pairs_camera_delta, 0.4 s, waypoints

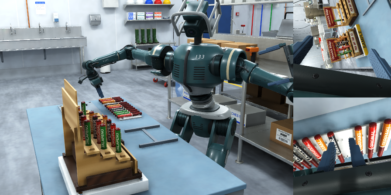R -287 -14 1958, 32 87 36, -40 -23 89, 27. L 439 -107 1135, -88 26 39, 24 97 -10, 110. Base. Camera 567, -2 -97 -26

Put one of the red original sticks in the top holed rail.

R: position x=-7 y=+4 z=+83 rotation rx=+4.7 ry=+2.1 rz=-9.3 | L: position x=+0 y=+0 z=+0 | base forward=+0 left=+0 turn_left=+0.0
